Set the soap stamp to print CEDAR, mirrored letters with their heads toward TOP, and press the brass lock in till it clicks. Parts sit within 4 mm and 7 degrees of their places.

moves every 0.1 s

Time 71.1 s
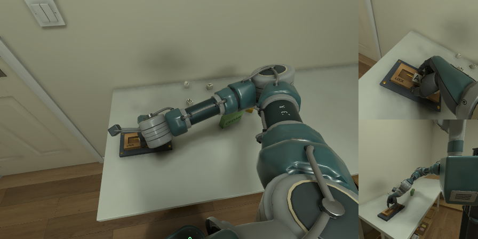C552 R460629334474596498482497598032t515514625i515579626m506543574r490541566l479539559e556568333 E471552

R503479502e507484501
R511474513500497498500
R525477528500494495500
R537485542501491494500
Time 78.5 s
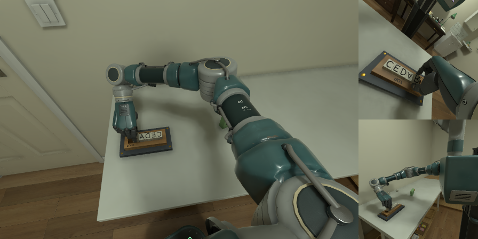C552 R454627333500600491514491401014t516525625i515563626m507545563r490543556l478541551e521565336 E471552

R501504495509500501500
R501503496507500501500
R501503497
R501502498
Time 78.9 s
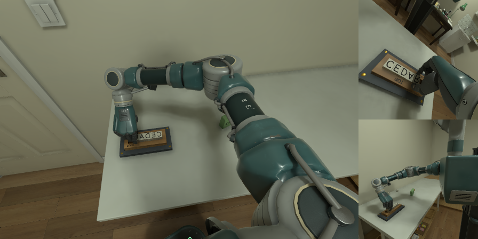C552 R454628333499600500514500401014t516525625i515563626m507545563r490543556l478541551e524564337 E471552

hold
hold
Rt501511497i502490497
R500500498t500504499i500497499
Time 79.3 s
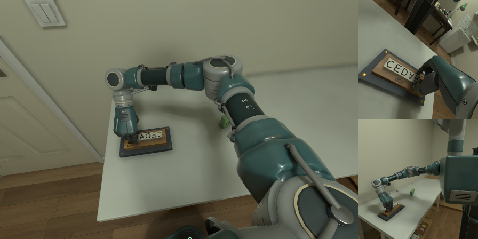C552 R454629332499600500514500401014t515525625i515563626m507545563r490543556l478541551e524564337 E471552

Rt500499500i500501500
Rt500499500
Rt500499500i500502500
Rt501498500i500503500
R500499499t500495500i499508500m500500502r500499501l500499501
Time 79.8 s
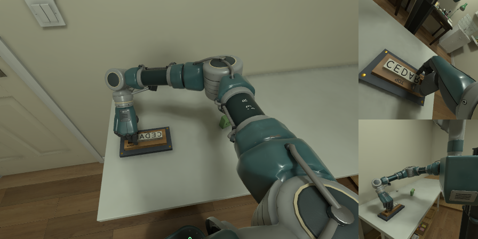C552 R454629332499600500514500401018t515522625i515565626m507545563r490543556l478541551e524565337 E471552

R500497499t500491500i500515500r500499502
R502486500501501500500t500491500i500516499m500500506r500499505l500499504
R507476502501504500500t500496500i500508500m499500506r500499504l501499504
R521475507500511500500i500502500m499500506r500499506l501499506e531486502
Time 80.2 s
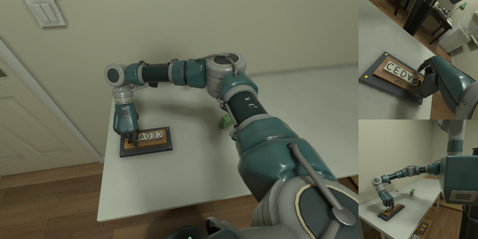C552 R456624333499600501512501401034t515513625i515581625m507544568r490541560l478540554e527562337 E471552

R537482512500518500500m500499505r500499505e549488500
R550490516500525500500i500499500m500499504r500499505l500500504e561492496
R556495518500528500500r500500502l500500502e568495489
R558498520500529500500r500500501
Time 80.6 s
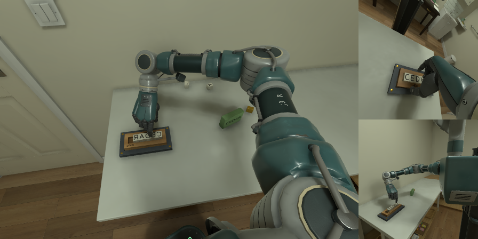C552 R474619340499600501479501402033t515514625i515580626m506543574r490540566l478539559e551558335 E471552

R558499520500530499500
R559500520500530499500
R560499520500530500500e555495470
R560499520500530500500e551492467
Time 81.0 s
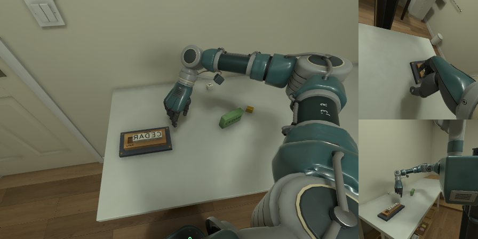C552 R496619348499600501444501417033t515514625i515580626m506543574r490540566l479539559e577557324 E471552

R559499520500530499500
R559500519500530499500
R559499520500530500500
R560500520500529500500
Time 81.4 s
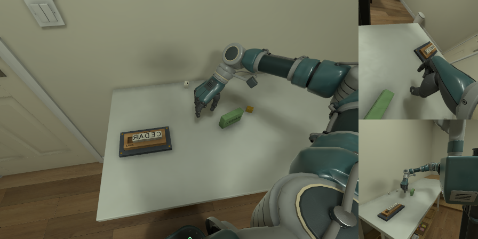C552 R520618357500600501414500449033t515514625i515580626m506543574r490540566l479539559e594554310 E471552

R559499520500529499500
R559499520500530499500
R559499520501530499500
R559500519501530500500
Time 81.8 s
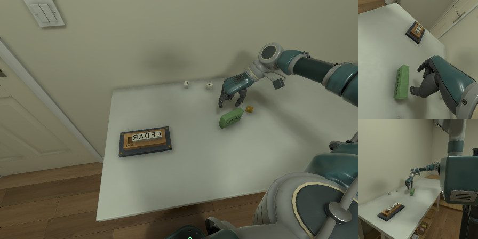C552 R549619367500600500400500495033t515514625i515580626m506543574r490540566l479539559e602552298 E471552

R557500519501529500500
R552505517500526499500
R544511515500522499500
R531519510500515499500
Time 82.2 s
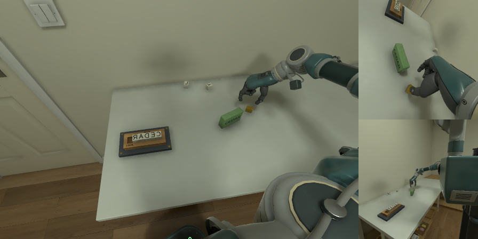C552 R570621375500600500405500533033t515514625i515580626m506543574r490540566l479539559e605551293 E471552

R517523505501509500500
R506516501
hold
hold
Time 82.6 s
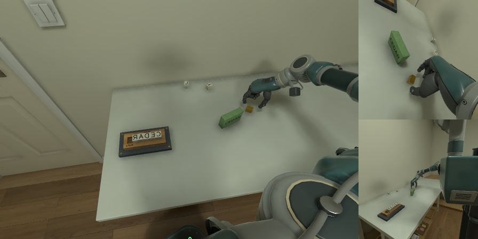C552 R575628377500600500408500540033t515514625i515580626m506543574r490540566l479539559e605551293 E471552

hold
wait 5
R498503498500501499500t500505500i500495500
R497507499
R497511499t500505500i500494500
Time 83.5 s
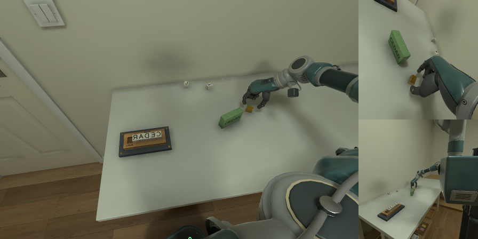C552 R575629377500600500409500541028t515517625i515576626m506543574r490540566l479539559e605551294 E471552

R499512499t500505500i500494500
R499510498t500505500i500494500
R499506499500500500500t500505500i500494500
Rt500505500i500494500
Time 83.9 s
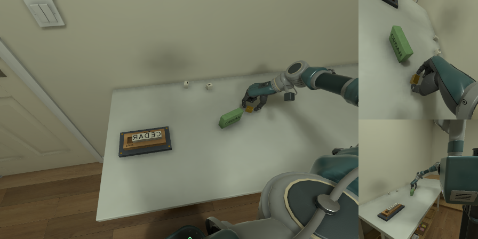C552 R574634377500600500409500541019t515523625i515570626m506543574r490540566l479539559e604552295 E471552

Rt500505500i500494500
R500499498t499505500i500494500
Rt500502499i500497499
Rt500507498i501492498m500500499l500500499
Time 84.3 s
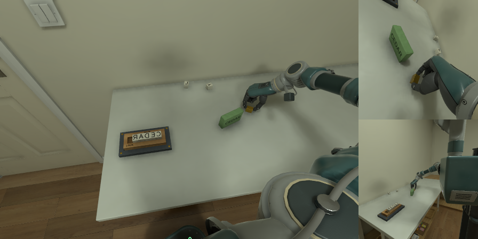C552 R574634377500600500409500541014t515526625i515566626m506543574r490540566l479539559e604552295 E471552

Rt501513497i502487496m500500497r500500497l501500497
R499492499t501517495i502484495
R498481498i502485495m500500497r500500497
R490468496500502500500i502484495m500500497r500500497l501500498
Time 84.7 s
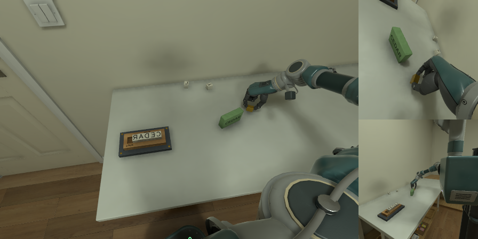C552 R574632377500600500409501541012t515527624i515565625m506544571r491540563l479539557e605551294 E471552

R477458492500505500500m500500497l500500498
R461460486500508500500t502516496m500500497r500500497l500500498e510496481
R447473481501512500500m500500497r499500497l500500498e508498484
R437488478501514500500
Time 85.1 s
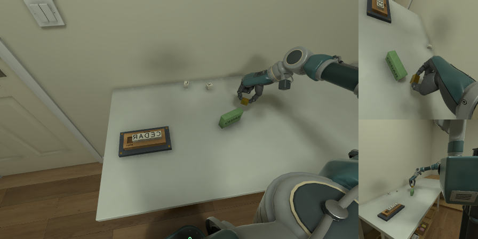C552 R560616372501600500414501551012t515527624i515564625m506544567r490540559l479539554e608549287 E471552

R434496477500514501500m500500497r500501498l500501498
R433499477500514501500
R433499478500515501500
R433499477500515501500t501516496m500501498r499501499l500501499
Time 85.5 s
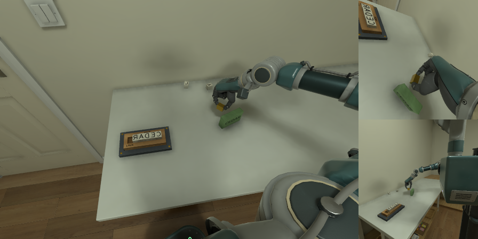C552 R533616363501600500426500567012t516527624i515564625m506544564r491541558l479540552e607549289 E471552

R433499477500515500500
R434499477500515500500
R434499477501515501500r500501499l500501499
R434499477501515501500e459517549
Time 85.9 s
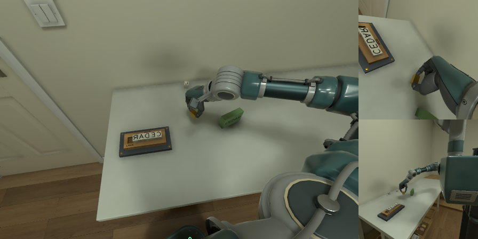C552 R506616353500600500441500581013t515527624i515564625m506545563r490542557l478541551e598555305 E471552

R433499477500515501500e447515553
R433499478500515500500
R434500477500515500500
R434500476500515500500
